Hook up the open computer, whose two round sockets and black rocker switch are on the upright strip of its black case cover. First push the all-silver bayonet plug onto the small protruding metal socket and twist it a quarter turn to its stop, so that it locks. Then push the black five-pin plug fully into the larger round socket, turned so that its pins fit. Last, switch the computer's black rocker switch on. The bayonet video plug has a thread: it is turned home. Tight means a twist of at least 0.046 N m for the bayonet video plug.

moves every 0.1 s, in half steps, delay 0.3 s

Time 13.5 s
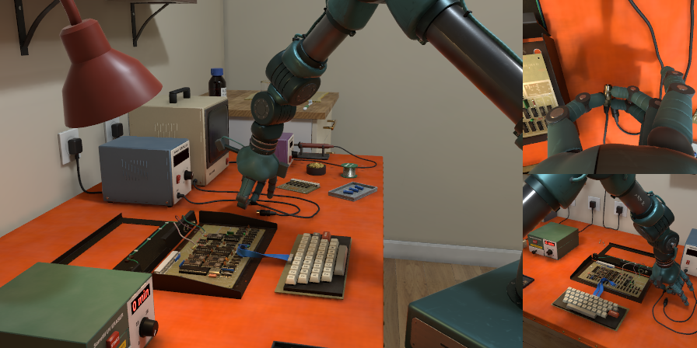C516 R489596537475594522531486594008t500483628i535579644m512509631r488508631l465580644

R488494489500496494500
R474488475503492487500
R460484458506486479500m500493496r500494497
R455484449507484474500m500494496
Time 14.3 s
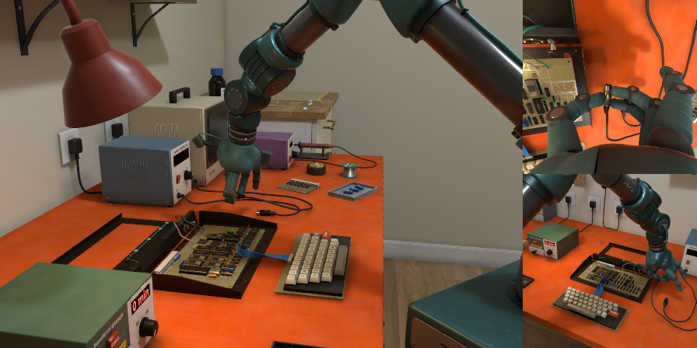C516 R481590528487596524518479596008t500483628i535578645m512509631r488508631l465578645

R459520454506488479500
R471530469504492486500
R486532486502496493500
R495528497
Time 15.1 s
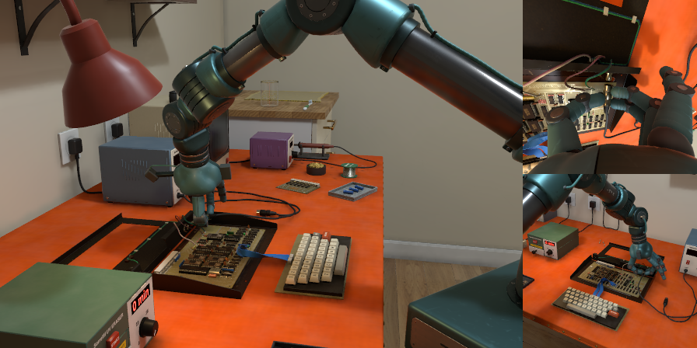C516 R467598514507596528499472596008t500483628i535578645m512509631r488508631l465578645

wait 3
R497500503500498500500
R495500504
R495500504
R494500502
R496502501
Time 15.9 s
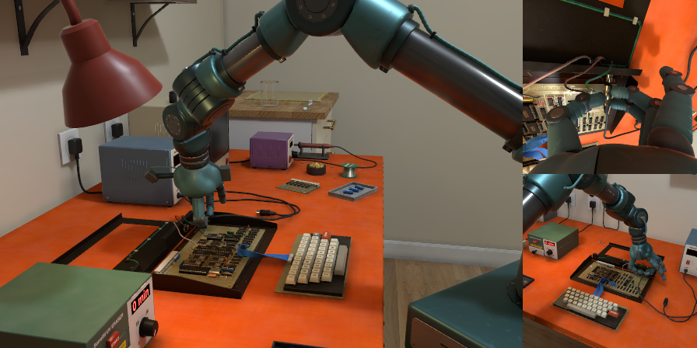C516 R467599514506596528499472596008t500483628i535578645m512509631r488508631l465578645

R496502501
R497502500
hold
R499502498t500505498
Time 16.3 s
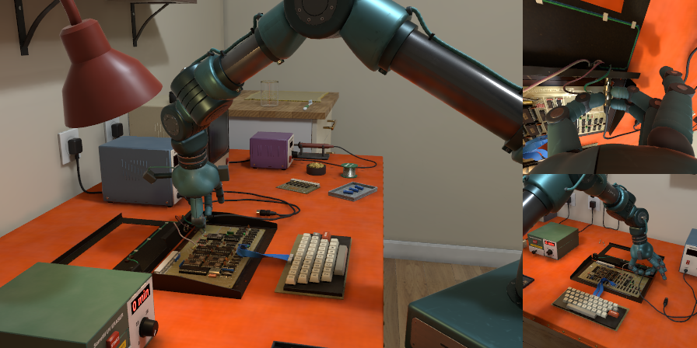C516 R466599514506596528499472596008t500483628i535578645m512509631r488508631l465578645

Rt500507497m500494497
R498504501
hold
hold
R500502500501500502500
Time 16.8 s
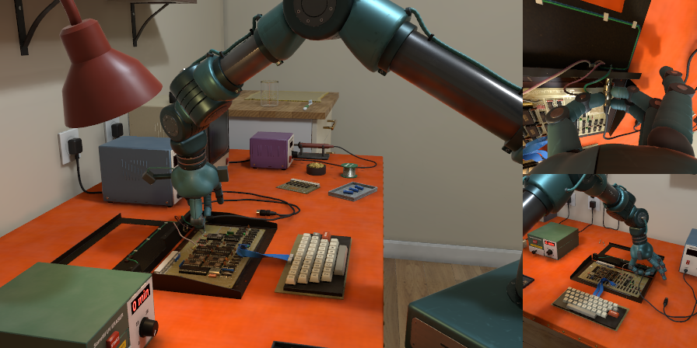C516 R466599514506596528499472596008t500483628i535578645m512509631r488508631l465578645

hold
R499502498501500504500
R499502498502500506500
R497502500505498506500m500493497
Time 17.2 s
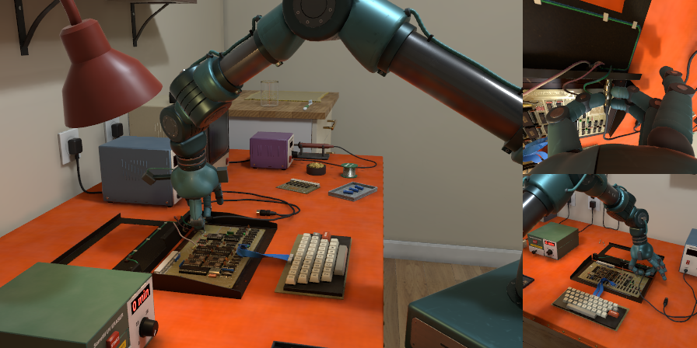C516 R466600514506596529499471596008t500483628i535578645m512510631r488508631l465578645

R497502500507498505500
R496502501505498503500t500507497
R496502501504498502500t500508496m500492496r500493496
R496502501506498500500t500509495m500491495r500492495
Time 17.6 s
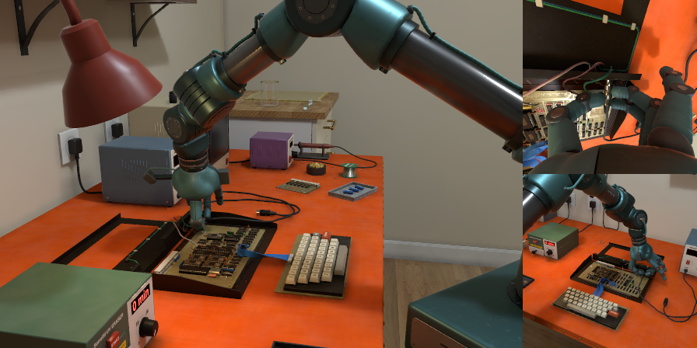C516 R465600514502595531499469595007t500483628i535578645m512510631r488508631l465578645

Rt500507497i500499501m500493497r500494497l500499501
R497502500500500500500t500508496m500492496r500493496
R498502501491504502500t500509496
R498502501481506503500t500510495m500491495r500492495
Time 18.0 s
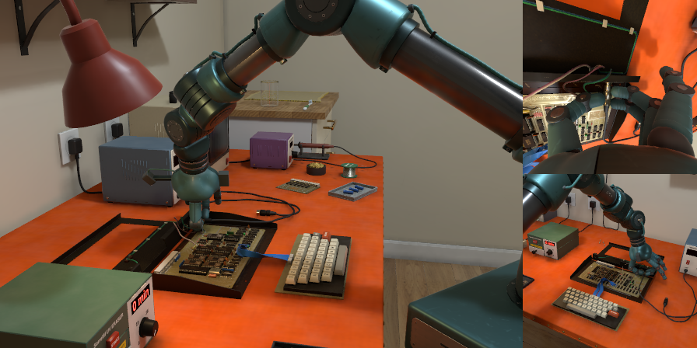C516 R464600515500594534498466594007t500483628i535578645m512510631r488508631l465578645

R498502501475508505500
R497502503473508505500
R497502503473508505500
R500502503475506505500
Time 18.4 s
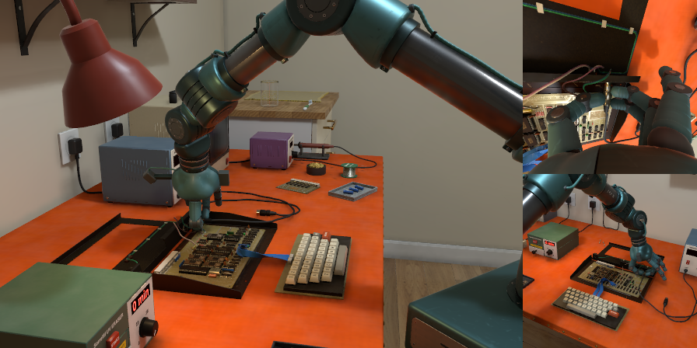C516 R464600515500596529501471596007t500483628i535577645m512510631r488508631l465577645

R501502502484504503500
hold
hold
R500502503
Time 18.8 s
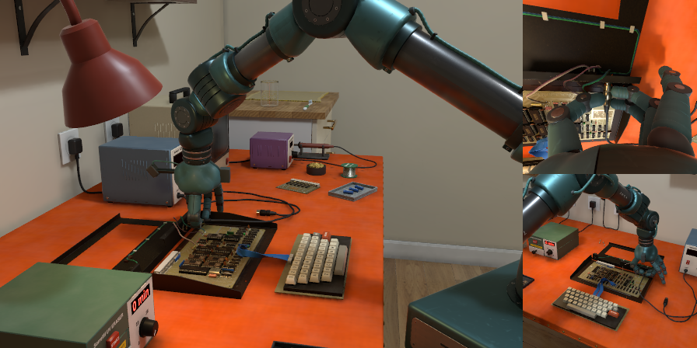C516 R464600515497599511507489599007t500484629i535577646m512510631r488508631l465577645

hold
hold
R500500500500500500500
hold
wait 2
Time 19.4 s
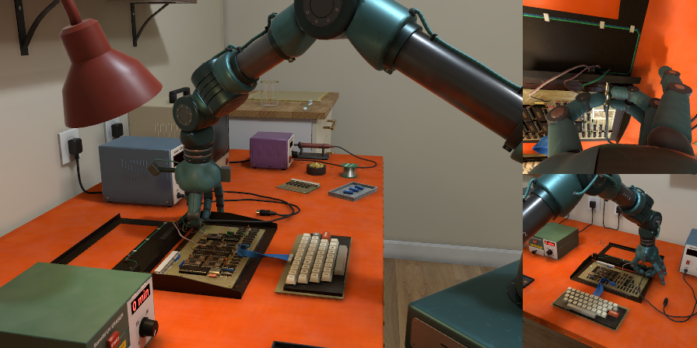C516 R464600514497600509508492599007t500483629i535577646m512509631r488507631l465577645

Rt500506497m500494497r500495497
Rt500501500m500499500r500499500
Rt500499500m500501500r500501500
hold
Rt500499500m500502500r500501500
Rt500498500m500502500r500502500
Rt500495500m500505500r500505500
Rt500492500i500511494m500509499r500513499l500512494
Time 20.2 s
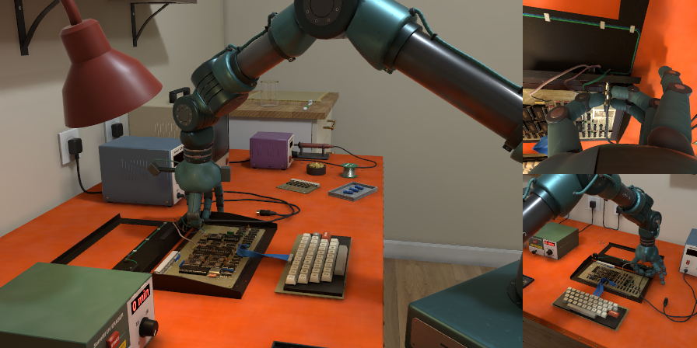C516 R464600514497600509508491599009t500482629i535577646m512510632r488508631l465577645

Rt500490499i500516491m500511499r500518499l500516491
Rt500490499i500517490m500511499r500523499l500519488
Rt500489500i500515490m500511500r500526500l500513491
Rt500493500i500510492m500508500r500523500l500510492
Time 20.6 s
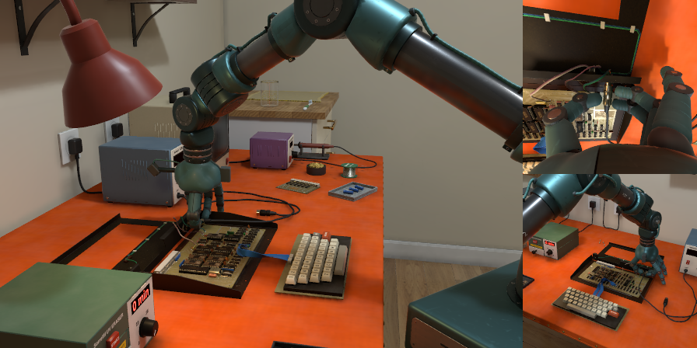C516 R464600514497600509508491599019t500478629i535582643m512517631r488512629l465583643

Rt500496500i500506495r500514501
Rt500499500i500503497r500509502l500504497
Rr500506503
Rt500500501i500504496r500504504
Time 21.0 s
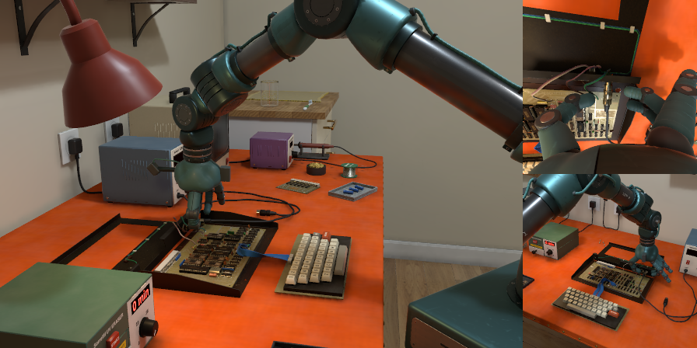C516 R464600514497600509508491599045t500468628i535599632m512528631r488535627l465600632

Rr500502504
Ri500503498r500500504
R501502502r500499503
R501498502i500503497r500497503
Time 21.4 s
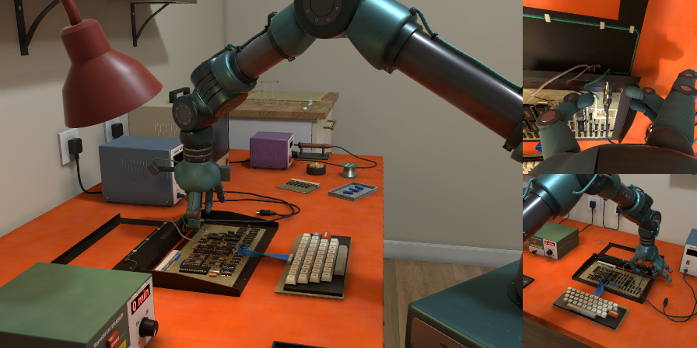C516 R464600514497600509508491599048t500468628i535600632m512530631r488537629l465603629

R501488502r500497502
R500478500i500501499r500496501
R498472504498502501500r500496499
R496480514498506504500r500497498
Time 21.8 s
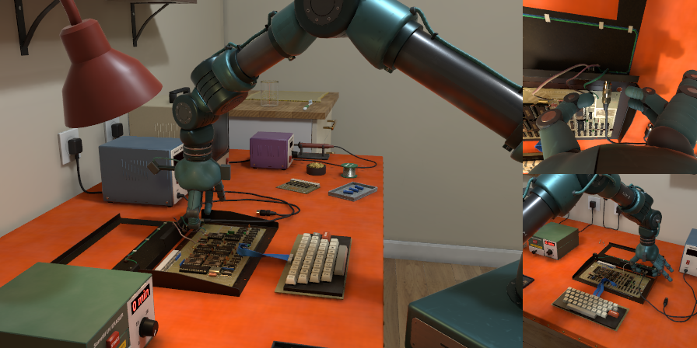C516 R464599515497600509508491599047t500468628i535602629m512530631r488535632l465603629

R494490524498512507500r500498498
R490500529499514508500
R491506526499514508500
R497518518500510506500
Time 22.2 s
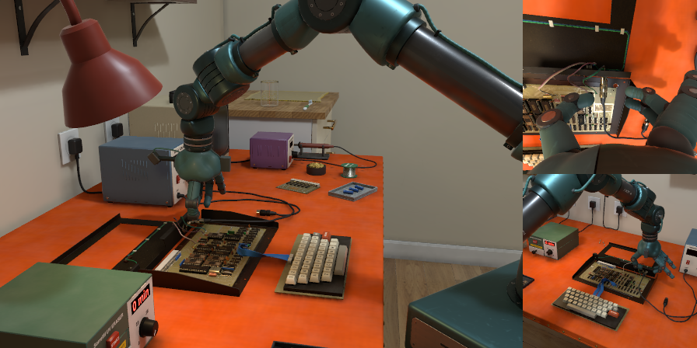C516 R464595517496600508511492599045t500468628i535603629m512530631r488531631l465603629

R501524510501506504500
R501524502
R501518502
R503516500
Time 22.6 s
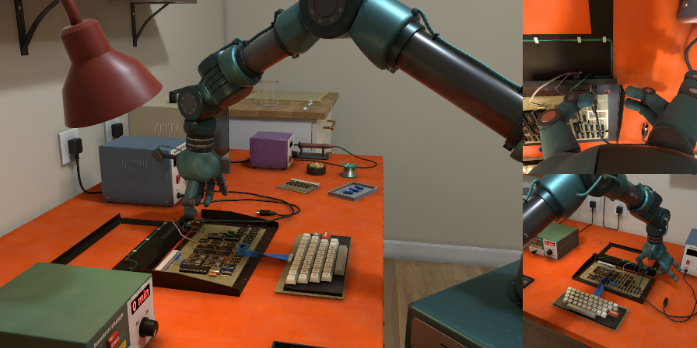C516 R462597521492599509520493598044t500468628i535603629m512530631r488530631l465603629

R503516503
R503516503t500499503r500499500
R504514505
R505514509
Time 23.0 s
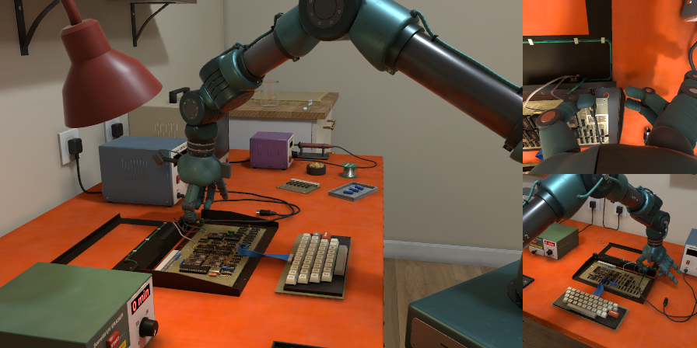C516 R462599521491599509520493598044t500468626i535603629m512530631r488531631l465603629

R506514510t500500504
R505514509t500499504
R504512507t500498504
R505514509t500498504
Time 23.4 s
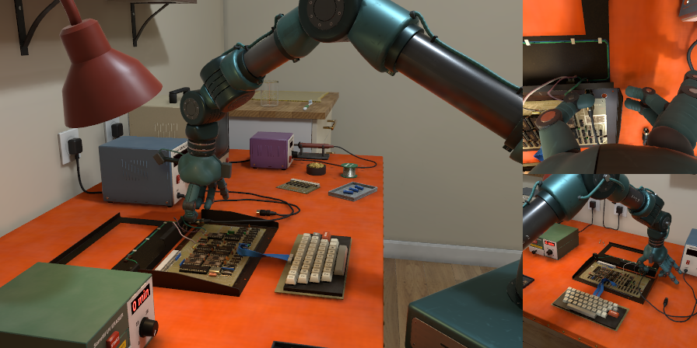C516 R463599523491599508521494598043t500469626i535603629m512530631r488530631l465603629

R506516510
R506516510
R506518508
R506518508
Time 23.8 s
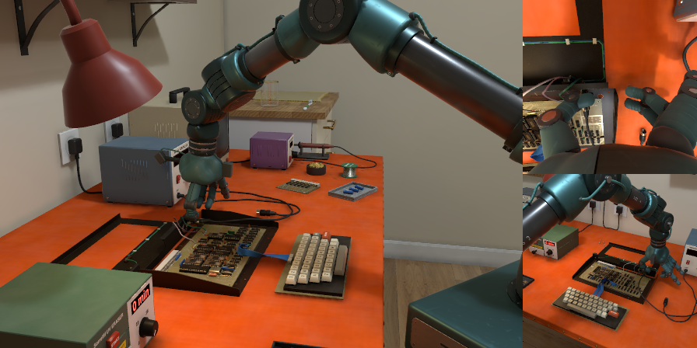C516 R463599525490599508520494598044t500468628i535603629m512530631r488530631l465603629

R506518508
R506518508
R505514506
R504504505t500501501
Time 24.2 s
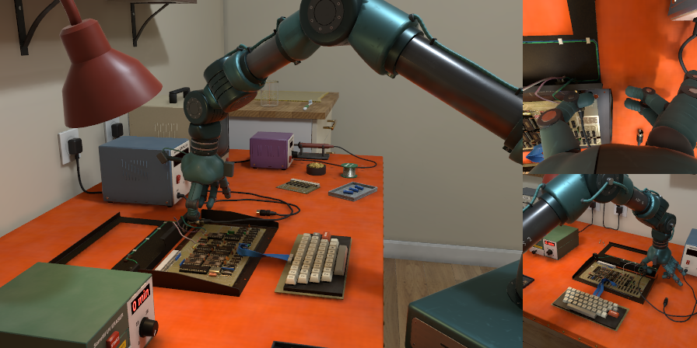C516 R463599527490599508521495598045t500467630i535603629m512530631r488530631l465603629

R503494503t500502500
R500486500t500502499
R496480498
R496486498t500501498
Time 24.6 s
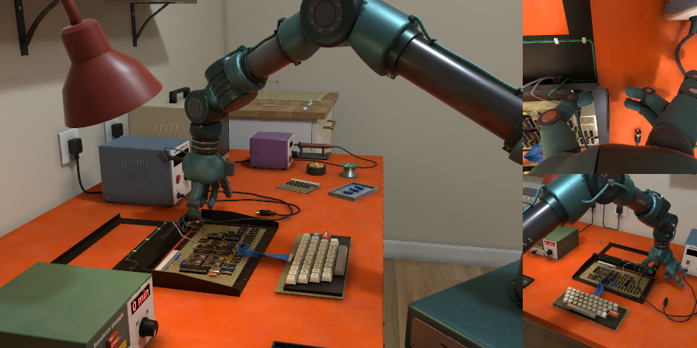C516 R464599528491599507521495598046t500466631i535603629m512530631r488530631l465603629

R497494500
hold
hold
R500488494503498497500t500502500m500499500r500499500
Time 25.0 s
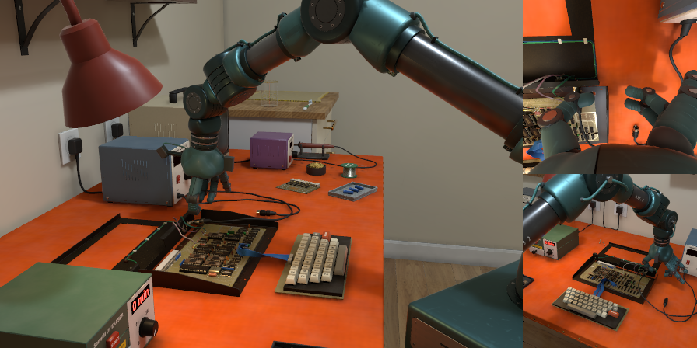C516 R464596528491599509520493598044t500468629i535603629m512530631r488530631l465603629

R500478484507498496500t500505500m500495500r500495500
R501482470515496496500t500506500
R502496462520494496500m500495500r500495500
R502504456523494494500m500495500r500495500
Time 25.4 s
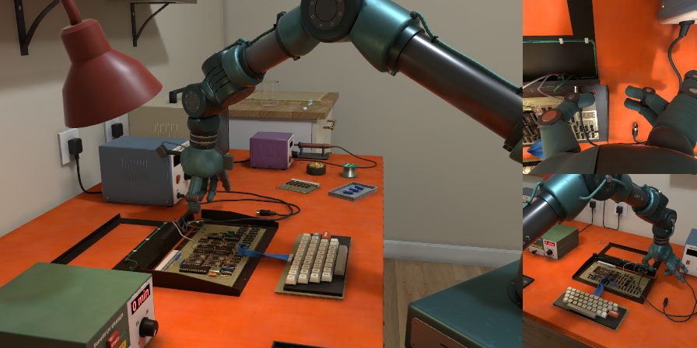C516 R463595527492599510519491598043t500469629i535603629m512529631r488529631l465603629

R502504456523494494500t500503500m500495500r500495500
R502512459520494493500
R503518466519494495500t500503499
R502524480t500499499
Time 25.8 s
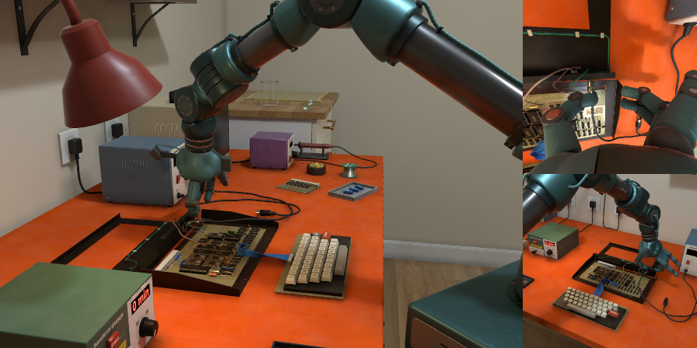C516 R464594519495597524515477596032t500473629i535603629m512523631r488523631l465603629

R500526494t500501498i500498502m500498499r500498499l500499501
R500524500t500501500i500500501m500499500r500499500l500500499
R500518500t500501500
R500510500t500504499i500498501m500497499r500497499l500499501
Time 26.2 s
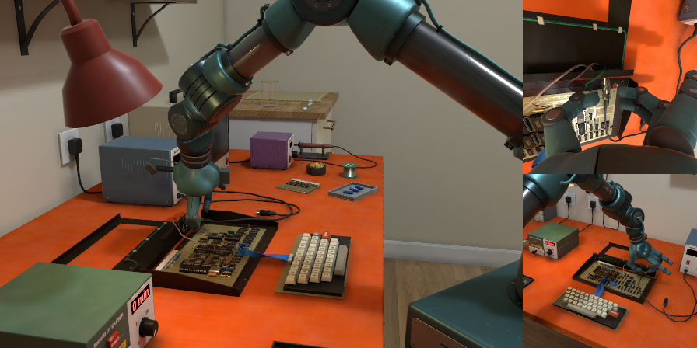C516 R464598514497594534511467594027t500475629i535603629m512520631r488520630l465603629

Rt500502500i500500499m500501500r500501500l500502498
Rt500502500i500503498l500504496
Rt500502501i500502498l500503497
Ri500503497l500504496
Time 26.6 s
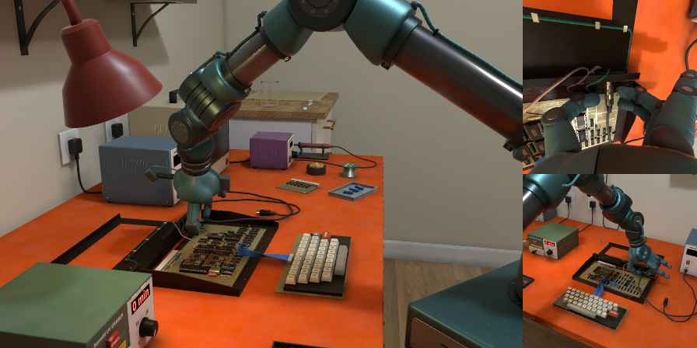C516 R464601514497594534511467594024t500477628i535600632m512518630r488518630l465599632

Rt500504500m500497500r500497500l500503497
Rt500506500m500495501r500496501
Rr500496501
Rm500495500r500495500
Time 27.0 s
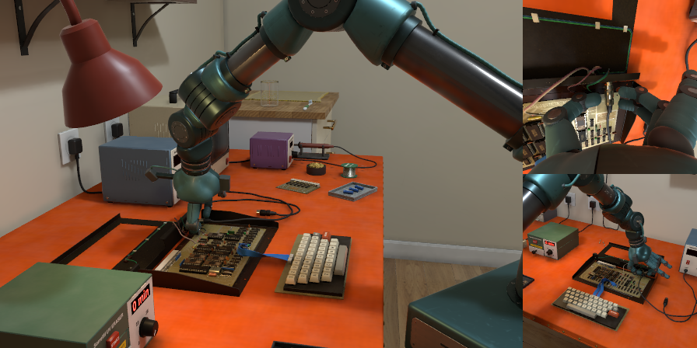C516 R464601514497594534511467594024t500478629i535601630m512520630r488520630l465600632

Rt500503500m500494500r500495500
Rt500503500m500495500r500495500
Rt500504500m500495500r500495500
Rt500502500m500494500r500500499
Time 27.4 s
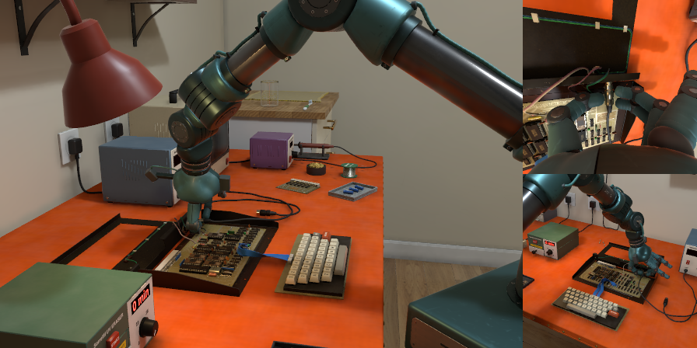C516 R464601514497594534511467594014t500483629i535602629m512514631r488515631l465599632

Rt500504497i500499501m500496498r500496498l500503497
Rt500512492i500495504m500489493r500489494l500500499
Rt500518487i500494505m500484489r500484491l500497502
Rt500519486i500494505m500482488r500483490l500495504
Rt500520486i500494505l500496503
